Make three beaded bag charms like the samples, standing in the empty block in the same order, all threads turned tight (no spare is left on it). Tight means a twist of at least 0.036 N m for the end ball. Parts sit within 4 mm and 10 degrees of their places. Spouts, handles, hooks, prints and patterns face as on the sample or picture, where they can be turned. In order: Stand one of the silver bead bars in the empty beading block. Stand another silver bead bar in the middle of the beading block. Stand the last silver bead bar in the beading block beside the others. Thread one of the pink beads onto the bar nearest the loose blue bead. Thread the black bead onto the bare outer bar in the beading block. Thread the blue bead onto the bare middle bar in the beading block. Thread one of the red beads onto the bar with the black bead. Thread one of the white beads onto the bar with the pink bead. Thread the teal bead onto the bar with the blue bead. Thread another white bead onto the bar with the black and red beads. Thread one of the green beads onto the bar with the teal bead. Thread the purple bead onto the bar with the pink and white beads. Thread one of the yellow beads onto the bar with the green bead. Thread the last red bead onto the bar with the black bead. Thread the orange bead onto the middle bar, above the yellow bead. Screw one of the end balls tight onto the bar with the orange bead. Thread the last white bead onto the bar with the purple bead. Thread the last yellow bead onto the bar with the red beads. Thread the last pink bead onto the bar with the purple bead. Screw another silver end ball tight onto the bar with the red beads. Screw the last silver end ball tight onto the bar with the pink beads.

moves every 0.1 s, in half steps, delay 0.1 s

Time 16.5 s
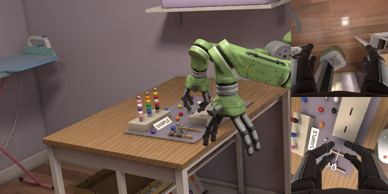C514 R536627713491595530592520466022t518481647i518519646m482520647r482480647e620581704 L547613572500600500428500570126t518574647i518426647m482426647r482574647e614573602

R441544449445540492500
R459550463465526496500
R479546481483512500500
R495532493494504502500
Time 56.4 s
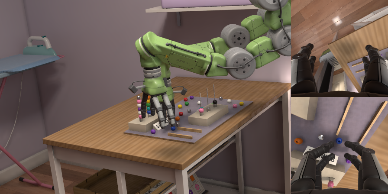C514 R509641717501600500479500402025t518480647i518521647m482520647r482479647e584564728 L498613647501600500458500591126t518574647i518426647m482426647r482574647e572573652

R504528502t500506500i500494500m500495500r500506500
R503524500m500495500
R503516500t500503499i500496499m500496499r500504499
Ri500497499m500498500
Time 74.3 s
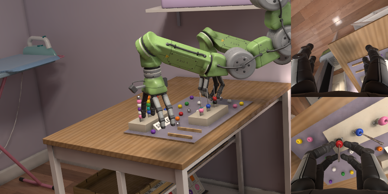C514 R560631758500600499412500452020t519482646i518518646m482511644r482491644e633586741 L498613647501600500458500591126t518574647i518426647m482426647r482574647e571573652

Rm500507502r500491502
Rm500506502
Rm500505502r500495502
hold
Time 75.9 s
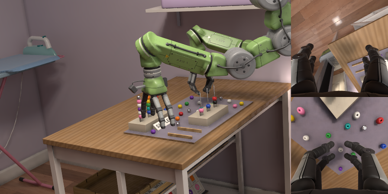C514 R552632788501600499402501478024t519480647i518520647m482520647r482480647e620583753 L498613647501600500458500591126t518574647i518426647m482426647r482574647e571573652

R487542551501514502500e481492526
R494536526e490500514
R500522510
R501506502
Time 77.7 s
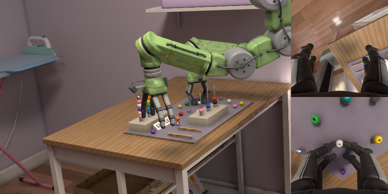C514 R549646799500600500401500486017t519484647i518517647m482516647r482484647e615584759 L498613647501600500458500591126t518574647i518426647m482426647r482574647e571573652

Rt500507497i500490496m500493497r500507497
Rm500494498r500506498
hold
hold
R503484490500498500500
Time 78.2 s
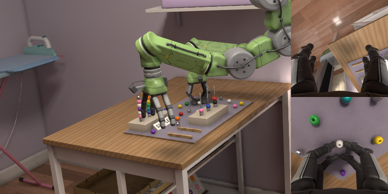C514 R549647799500600500401500486015t518485646i518516646m482509644r482491644e615584759 L498613647501600500458500591126t518574647i518426647m482426647r482574647e571573652

R501466477500496500500
R495444452500484500500
R493434429500470500500
R491432413500454500500
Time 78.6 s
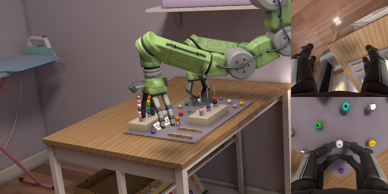C514 R548641794500600500402500481015t518485646i518516646m482508644r482491644e616584757 L498613647501600500458500591126t518574647i518426647m482426647r482574647e571573652

R490436407500442500500
R489440402499436498500
R489442402499434498500
R489444402499434498500
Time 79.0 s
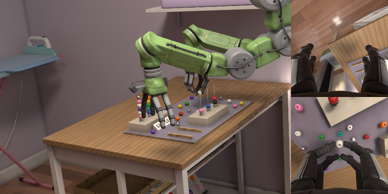C514 R546627775499600501416500445015t518485646i518516646m482508644r482491644e617580749 L498613647501600500458500591126t518574647i518426647m482426647r482574647e571573652

R489446399499434498500
R490450397500434500500
R490454397498438501500
R491460398497448500500
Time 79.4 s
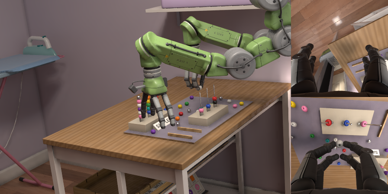C514 R543616753500600501451501413015t518485646i518516646m482508644r482491644e617574742 L498613647501600500458500591126t518574647i518426647m482426647r482574647e571573652

R490468404499462498500
R492488427500478500500
R495504452
R501508477497498500500
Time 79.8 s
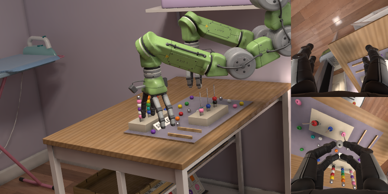C514 R540610734500600501479501402015t518485646i518516646m482508644r482491644e614570736 L498613647501600500458500591126t518574647i518426647m482426647r482574647e571573652

hold
R503498500
hold
hold
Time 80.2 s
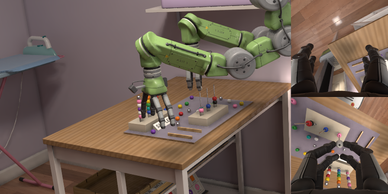C514 R540611731500600500480500402015t518485646i518516646m482508644r482491644e614571735 L498613647501600500458500591126t518574647i518426647m482426647r482574647e571573652

hold
R501510502
R502520503
R502530503501500502500
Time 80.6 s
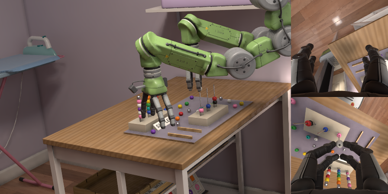C514 R540613731500600500480500402015t518485646i518516646m482508644r482491644e614571735 L498613647501600500458500591126t518574647i518426647m482426647r482574647e571573652

R503540500
R503556500
R503566500
R503560500
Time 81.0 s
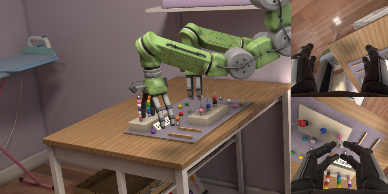C514 R540623731500600500480500402015t518485646i518516646m482508644r482491644e615576735 L498613647501600500458500591126t518574647i518426647m482426647r482574647e571573652

R501544502t500505498i500493498
R503524500t500502499i500498499
R503508500t500499500i500501500m500501500r500499500
Rt500499500i500501500m500502500r500498500
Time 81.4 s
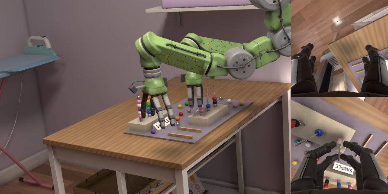C514 R540631731500600500480500402015t518485646i518516647m482508644r482491644e616581735 L498613647501600500458500591126t518574647i518426647m482426647r482574647e571573652

Rt500498500i500502500m500503500r500497500
Rt500497500i500502500m500503500r500497500
Rt500497500i500503500m500504500r500496500
Ri500502500m500506502r500494502
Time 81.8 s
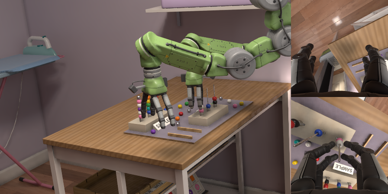C514 R540631731500600500480500402020t518482647i518518647m482511644r482489644e616581735 L498613647501600500458500591126t518574647i518426647m482426647r482574647e571573652

Rm500507502r500494502
Rt500499500m500506502r500494502
Rm500504501
Rm500503501r500497501
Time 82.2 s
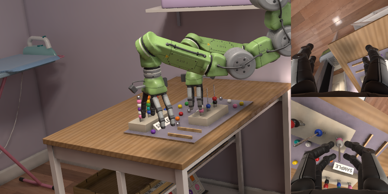C514 R540631731500600500480500402024t518480647i518520647m482518646r482482646e616581735 L498613647501600500458500591126t518574647i518426647m482426647r482574647e571573652

hold
hold
R503480500500502500500
R503456500500504500500
R503430500500512500500
